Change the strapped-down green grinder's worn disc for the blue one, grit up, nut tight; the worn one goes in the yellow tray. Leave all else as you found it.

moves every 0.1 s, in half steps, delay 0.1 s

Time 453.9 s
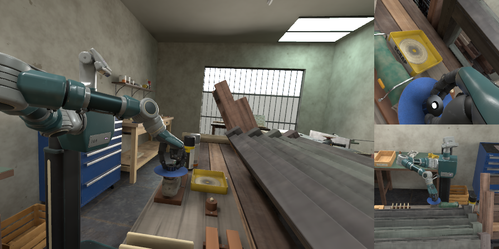C506 R489555401500600500595500530030t515524624i523569625m506570624r490540561l479540555e405495336

R501500501501588501500t501514496i500493498m500494498r500501497l500500498
R501500501501598501500t501512498i500494499m501495499r500501497l500501498
R501498501500606500500t501515496m500494498l500501498
R499498501499608501500t501517496i499493498r500501498
R499500501499608501500t502519495m500493498l500501499e574462579
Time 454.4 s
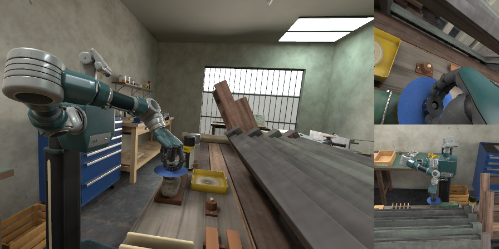C506 R489555401500600501585500448031t514524624i524569625m506570624r490541557l478541552e418491344

R499500501499608501500t502521495i498490498m500490498r500501499
R499498501499608501500r500501499e563482576
R499500501500608503500e552478580
R497500500500608503500t503521494m500491497e542478576
R497500500499608501500e538492565
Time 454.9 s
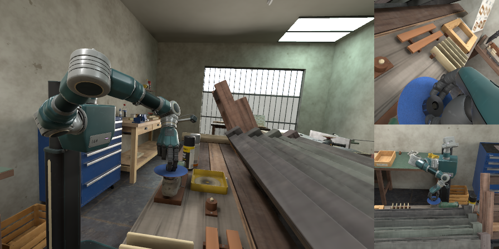C506 R489555401500600501504501400030t514524624i524568625m506569625r490543556l478542551e434484365

R499500501500606500500
R497500503500606500500
R497500503500606500500
R497500503500606500500e516524506
R497500503500578500500
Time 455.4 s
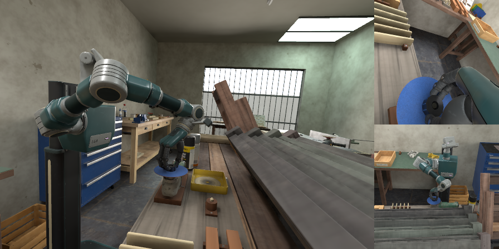C506 R489555400500600500419500442030t514524624i524568625m506569625r490543556l478542551e443486375

R497498503500536500500
Rt503518496i499492498m500492498
Rt503515496i499493498m500494498
R497500503501500499500t503518496i498492498m500492498
R499500501501510499500t503529490i498487496m499487495
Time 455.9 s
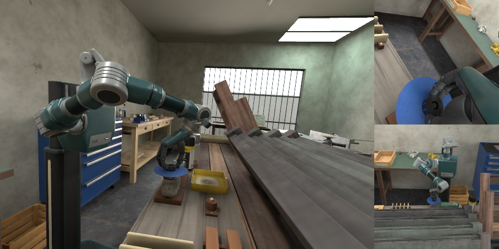C506 R489555401500600500407500464030t515524624i524569625m506570625r490543556l478542551e443488375

R499498501500524500500t504537485i497482494m499483493
R499500501500534500500t504534487i498483495m499485494
R497498503500538500500t503527491i498487496m500488495
R497498503500538500500
R497498503500538500500t504529490i497486496m500487495
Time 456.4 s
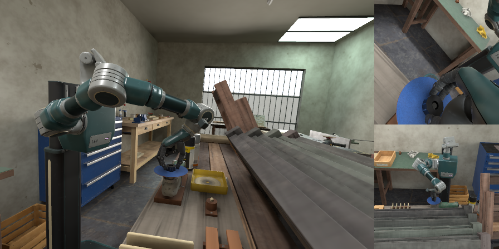C506 R489555400500600500401500489029t514525624i525568625m506569625r490543556l478542551e443489373

R497498503500538500500t505533488i497484496m500485495
R497498503500538500500t506536485i497482494m500483493
R497498503500538500500t506538484
R497498503501538499500m499482493
R499498504501540499500t508537484e489498485
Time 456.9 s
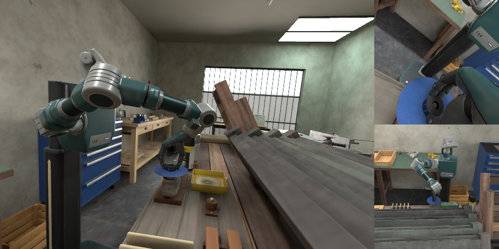C506 R489555400499600500403499523029t512525624i525567625m507570625r490543556l478542551e442491369

R497498506500540500500
R497498506500538500500
R499498504501538499500t511537484
R500498506501532499500
R500498506500522500500t513537484m499481492
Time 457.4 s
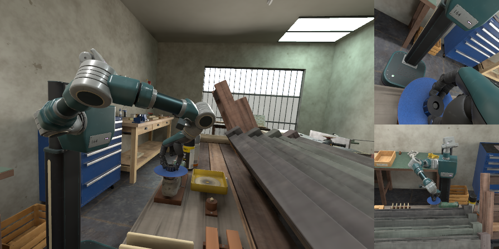C506 R489556400500600500416499555028t509525624i525567625m507570625r490543556l478542551e438490365

R499498507499516499500
R499500504500496500500t515537484i496483494
hold
Rt516538484
hold
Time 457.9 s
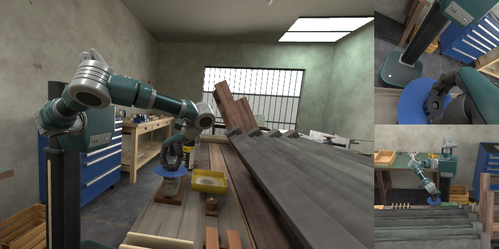C506 R489556400499600500418499557028t511525624i526567625m507570625r490543556l478542551e438490364

hold
R499500504500502497500t511526492i497488497m499487496
R497498503500494497500t503506499i499497499m500497499
R497500503500456497500t500499500i500501500m500501500
R500500503499412499500t500499500i500502500m500501500
R500500503497390500500t499499500i500502500m500502500e532498554
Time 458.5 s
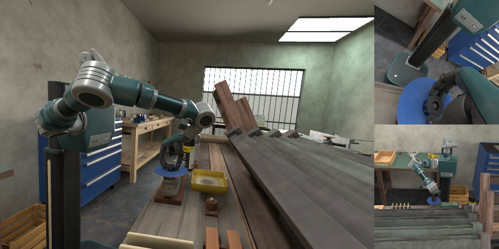C506 R489556400501600501407500538032t512522624i526568625m507571625r490543556l478542551e439490365

R499500501497386500500t499499500i500502500m500502500
R497498500497386500500t501493500i500506500m500506500r500499502l500499501
R497498500497386500500t502489500i499512500m500511500r500497503l501498505e499480518
R499498501497384500500t503487500i499513500m499513500r500498506l500499503e489468512
R499498504497384500500t503492500i498508500m499507500r500499504l501498503e478452509
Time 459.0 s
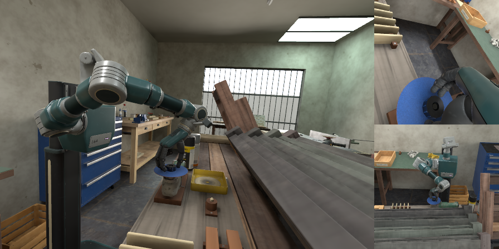C506 R489556400500600500420501439051t512514624i525579625m507580625r490540558l478540554e443488374

R499498504499386499500t502497500m499502500r500500503l501498503
R497498503499386499500m500499500r500500502e462468473
R499498501499386501500r500500502l500500502
R499494501499394501500t500498500i500503500m500502500r500500502l500500502e456496441
R497474503499434499500t500493500i500508500m500508500r500500502
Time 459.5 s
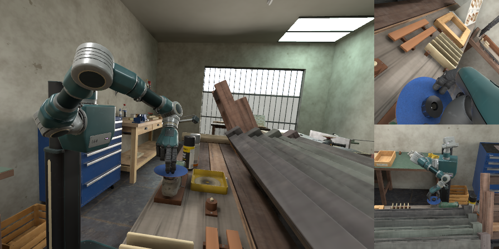C506 R489556400500600500513500401061t515509624i524584625m506585625r490540564l479539558e434478370

R494454500500476497500t500487500i500513500m500513500r500500502l500500501
R489438501503494494500t500484499i500514500m500516500l500501501
R481436494505494488500t500486499i500513499m500514500
R477442487510490480500i500508499
R474450484514488472500
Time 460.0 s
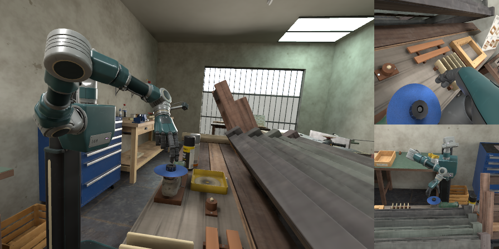C506 R487542399507600503536500407096t515490623i524604625m506604626r490540566l478539560e423474361

R470450486514486470500
R467446486514484470500
R468444484514484470500
R470448483513486471500
R475458488510488477500e430526461
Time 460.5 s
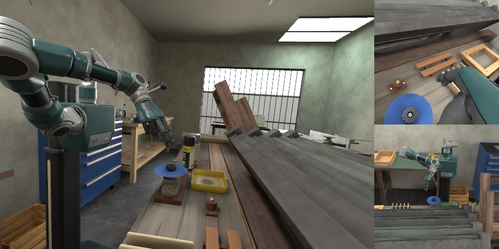C506 R480528394532593519549501413096t515488623i524606624m506606626r490540566l478539560e402477345

R483470492506490484500
R490484499
R496494502501500499500
hold
hold
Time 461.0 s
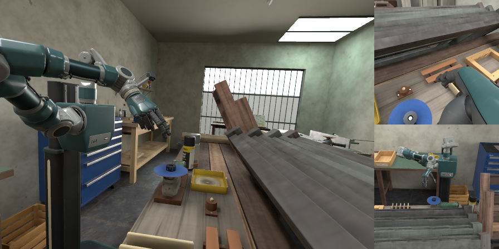C506 R477523393540588525553500415096t515488623i524606624m506606626r490540566l478539560e392481339

hold
hold
hold
hold
hold
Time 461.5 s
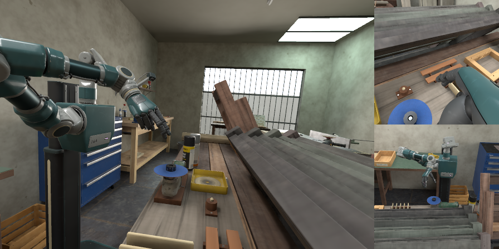C506 R477523393540588525553500415096t515488623i524606624m506606626r490540566l478539560e392481339

hold
hold
hold
hold
hold
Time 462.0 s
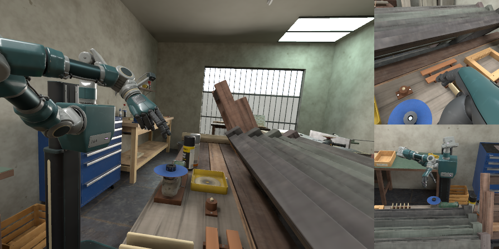C506 R477523393540589525553500415096t515488623i524606624m506606626r490540566l478539560e392481339

done
